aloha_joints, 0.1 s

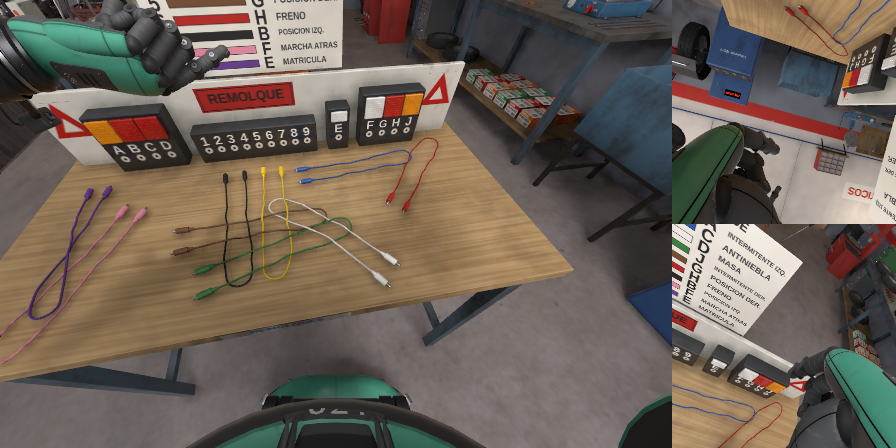R joints 129 20 -73 64 -101 103 -138, 545 -82 499, 0 0 -100, 100 0 0, 72, tips 15 -12 123, 16 105 124, 6 43 74, -10 40 66, -21 39 60. L joints 71 93 -55 126 -15 24 -16, 495 194 374, 85 -41 34, 20 83 52, 72, tips 15 12 123, 15 -105 124, 6 -44 74, -10 -40 66, -22 -39 59. Torso joints 256. Base. Head 0 46. Camera 127 0 451, 61 0 -79, 0 -100 0
[1.231, 1.624, -0.965, 2.206, -0.262, 0.413, -0.282, 0.75, 0.015, 0.012, 0.123, 0.015, -0.105, 0.124, 0.006, -0.044, 0.074, -0.010, -0.040, 0.066, -0.022, -0.039, 0.059, 2.260, 0.341, -1.269, 1.112, -1.755, 1.792, -2.402, 0.75, 0.015, -0.012, 0.123, 0.016, 0.105, 0.124, 0.006, 0.043, 0.074, -0.010, 0.040, 0.066, -0.021, 0.039, 0.060, 0.256, 0.000, 0.000, 0.000, 0.000, 0.798]

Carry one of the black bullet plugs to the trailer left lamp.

[1.269, 1.643, -1.080, 2.231, -0.587, 0.620, -0.516, 0.75, 0.015, 0.012, 0.123, 0.015, -0.106, 0.124, 0.006, -0.044, 0.075, -0.010, -0.040, 0.066, -0.021, -0.039, 0.060, 2.258, 0.341, -1.265, 1.113, -1.758, 1.795, -2.402, 0.74, 0.015, -0.012, 0.123, 0.015, 0.106, 0.124, 0.006, 0.043, 0.074, -0.010, 0.041, 0.066, -0.021, 0.039, 0.060, 0.255, 0.000, 0.000, 0.000, 0.000, 0.798]
